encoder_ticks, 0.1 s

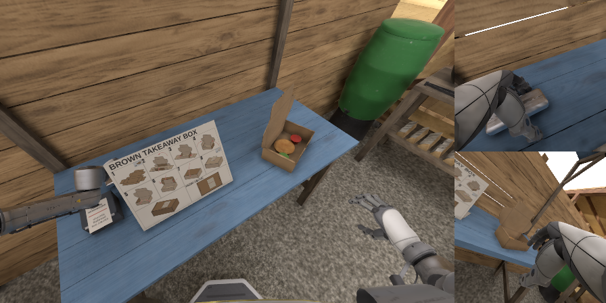R joints 35 96 -120 116 -84 -68 160, 344 -436 171, 56 8 -82, 82 12 57, 67, tips 12 9 134, 25 92 136, 6 93 136, -11 93 131. L joints 31 63 -74 81 2 -24 125, 643 433 26, 18 -32 -93, -87 -49 0, 88, tips 10 1 134, 25 -103 135, 7 -104 135, -12 -104 132. Torso joints 867. Base. Camera 131 -4 762, 64 -3 -76, -5 -100 0
2451,3138,684,3369,1097,1269,3872,67,12,9,134,25,92,136,6,93,136,-11,93,131,2399,2763,1201,2971,2074,1779,3465,88,10,1,134,25,-103,135,7,-104,135,-12,-104,132,867,0,0,2048

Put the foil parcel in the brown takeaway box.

2451,3138,684,3369,1097,1269,3872,68,12,9,134,25,92,136,6,93,136,-11,93,131,2399,2763,1201,2972,2074,1778,3465,83,11,-4,134,25,-99,135,7,-100,135,-12,-101,132,867,0,0,2048
